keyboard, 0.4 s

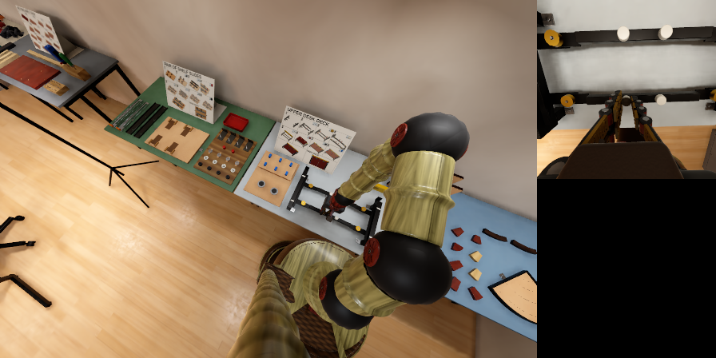R 312 977 231, 0 100 0, 90 0 -44, 18. Base. Camera 1053, 0 92 40, 100 0 0

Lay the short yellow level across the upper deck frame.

> z13
